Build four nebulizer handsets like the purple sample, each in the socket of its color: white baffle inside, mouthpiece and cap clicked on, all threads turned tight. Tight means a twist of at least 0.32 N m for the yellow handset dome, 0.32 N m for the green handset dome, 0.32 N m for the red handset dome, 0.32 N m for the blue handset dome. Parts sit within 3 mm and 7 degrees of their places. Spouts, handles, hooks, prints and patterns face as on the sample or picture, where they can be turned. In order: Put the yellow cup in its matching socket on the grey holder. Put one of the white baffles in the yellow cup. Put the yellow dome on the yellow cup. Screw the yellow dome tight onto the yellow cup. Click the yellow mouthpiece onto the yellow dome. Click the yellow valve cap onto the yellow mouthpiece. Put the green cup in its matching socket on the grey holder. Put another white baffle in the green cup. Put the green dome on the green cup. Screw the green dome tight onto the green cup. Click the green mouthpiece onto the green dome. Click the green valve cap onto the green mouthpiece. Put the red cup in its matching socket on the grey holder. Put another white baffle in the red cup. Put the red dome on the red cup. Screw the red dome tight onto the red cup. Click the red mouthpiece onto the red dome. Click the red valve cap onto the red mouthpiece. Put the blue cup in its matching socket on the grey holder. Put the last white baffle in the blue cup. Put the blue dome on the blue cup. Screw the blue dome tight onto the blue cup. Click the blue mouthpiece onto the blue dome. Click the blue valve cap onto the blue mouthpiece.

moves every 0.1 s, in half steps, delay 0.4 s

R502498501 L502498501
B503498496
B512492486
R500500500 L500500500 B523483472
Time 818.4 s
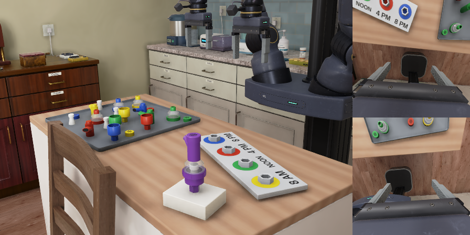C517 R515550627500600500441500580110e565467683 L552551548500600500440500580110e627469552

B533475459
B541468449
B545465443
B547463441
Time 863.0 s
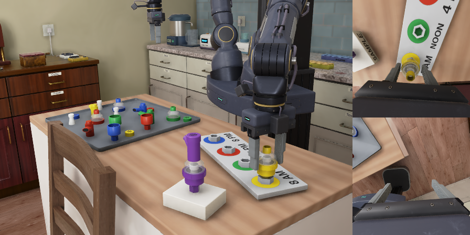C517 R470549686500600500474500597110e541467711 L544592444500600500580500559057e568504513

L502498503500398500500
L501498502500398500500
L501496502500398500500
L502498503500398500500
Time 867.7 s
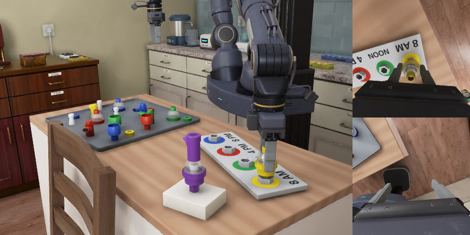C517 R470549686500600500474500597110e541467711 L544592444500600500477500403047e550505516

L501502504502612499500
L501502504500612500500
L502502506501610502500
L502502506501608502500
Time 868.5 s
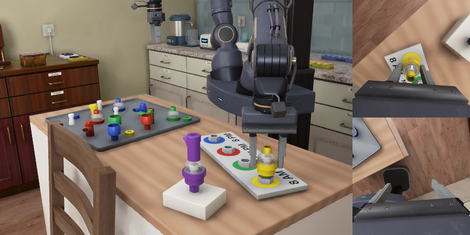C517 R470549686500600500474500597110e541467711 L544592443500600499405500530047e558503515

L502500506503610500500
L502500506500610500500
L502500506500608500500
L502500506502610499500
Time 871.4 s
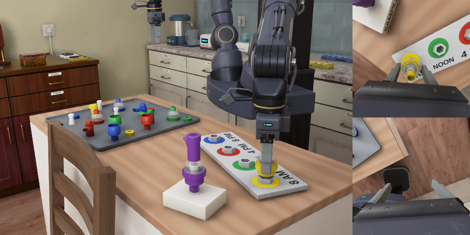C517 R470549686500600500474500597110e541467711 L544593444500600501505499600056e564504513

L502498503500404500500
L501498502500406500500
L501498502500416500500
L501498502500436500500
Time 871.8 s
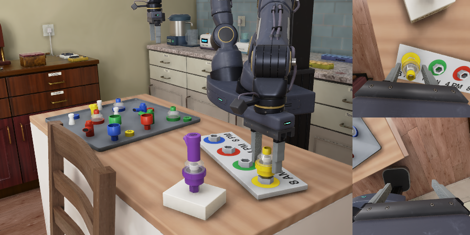C517 R470549686500600500474500597110e541467711 L544593444500600500437500578056e561504514

L502498503500464500500
L502498503500488500500
hold
hold
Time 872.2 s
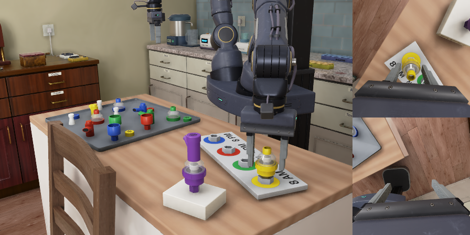C517 R470549686500600500474500597110e541467711 L544593444500600500403500523056e558504515

L501496502500500500497
hold
L500498503
hold
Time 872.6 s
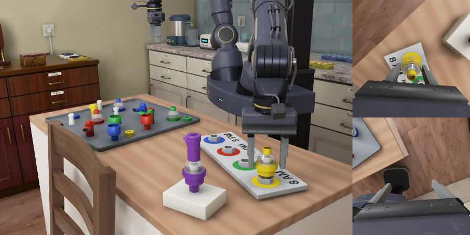C517 R470549686500600500474500597110e541467711 L544593444500600501401500512056e558504515

L501498502498502501497
hold
L501498502500500500497
hold
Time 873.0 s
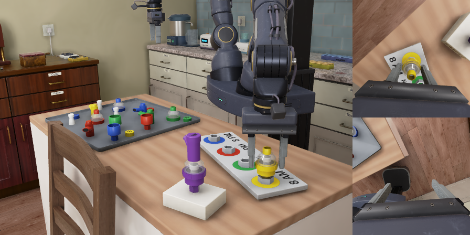C517 R470549686500600500474500597110e541467711 L544593444500600501401500512053e557504515

L501498502500500500497
hold
L502498503500500500497
hold
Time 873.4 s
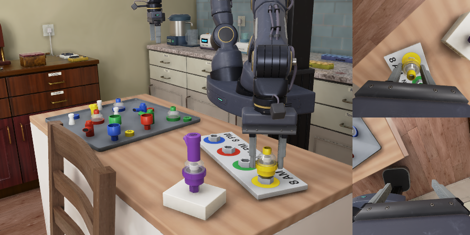C517 R470549686500600500474500597110e541467711 L544593444500600501401500513047e558504515

L501500502500514500500
L501500502500542500500
L502500503500570500500
L501500502498590501500
L501500502498602501500
L501500502500602500500
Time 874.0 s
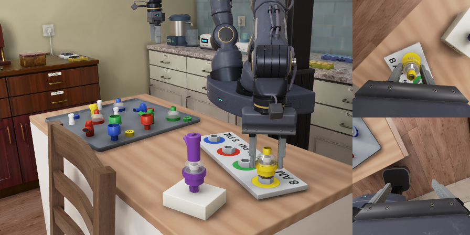C517 R470549686500600500474500597110e541467711 L544593444500600501404500527047e558504514

L500498503500594500500
L500498503500582500500
L501498504500554500500
L501498504500524500500
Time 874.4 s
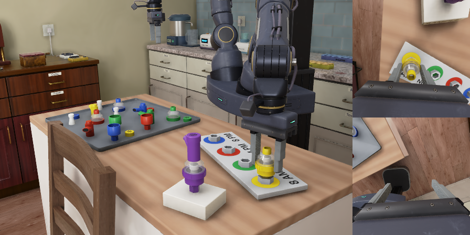C517 R470549686500600500474500597110e541467711 L544593444500600500446500584047e562504514

hold
hold
L501498504501538502500
L501498504501578502500
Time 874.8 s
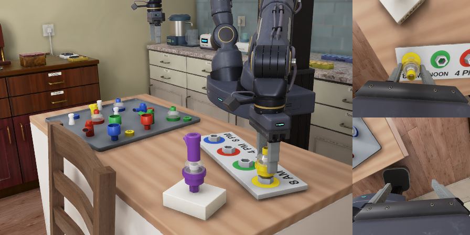C517 R470549686500600500474500597110e541467711 L544593444501600500485500599047e563504513

L499498506500592500500
L499498506500588500500
L499498506501554502500
L501498504501520502497
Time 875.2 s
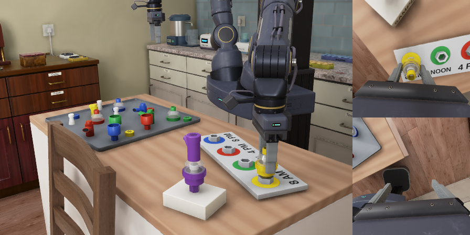C517 R470549686500600500474500597110e541467711 L544593443500600500513500599048e565505513

hold
hold
hold
hold
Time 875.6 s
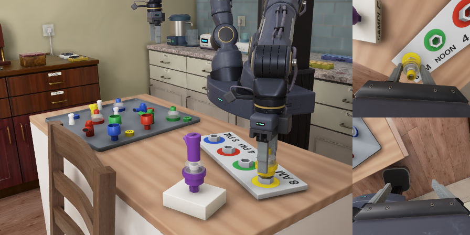C517 R470549686500600500474500597110e541467711 L544593443500600500551500586047e567505513

L499498506500540500500
L500498507500578500500
L504498505500592500500
L502498506500588500500
L502498506500556500500
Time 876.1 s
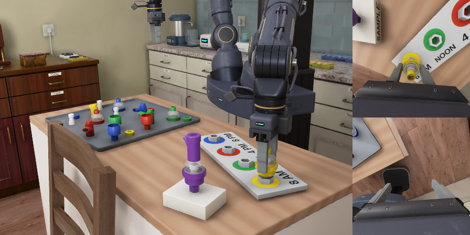C517 R470549686500600500474500597110e541467711 L543593444500600500561500579048e567505513

hold
L503498500500506500500
hold
hold
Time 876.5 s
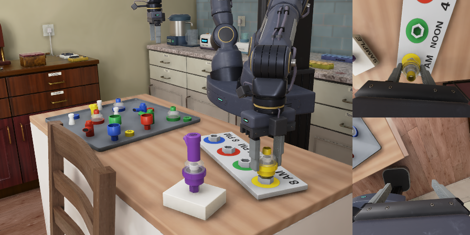C517 R470549686500600500474500597110e541467711 L543593444500600500594500534048e570505512

L504498502500480500500
L504498502500462500500
L504498502500470500500
hold
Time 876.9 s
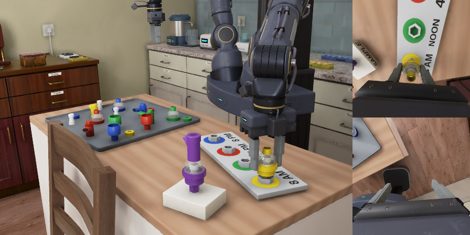C517 R470549686500600500474500597110e541467711 L543593444500600500595500532047e570506512

hold
L504498502499498498511
hold
hold
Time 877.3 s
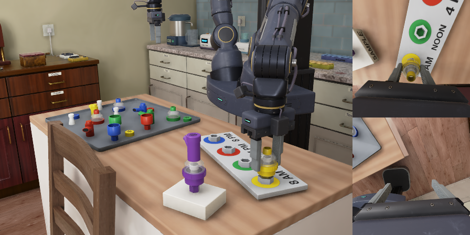C517 R470549686500600500474500597110e541467711 L543593444499600500587501550047e569505512

hold
hold
hold
hold
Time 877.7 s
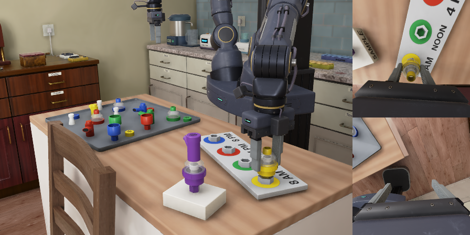C517 R470549686500600500474500597110e541467711 L543593444499600500587501550047e569505512

hold
L500478503
L500454503
L498426507500500500500
L491408514500498500500
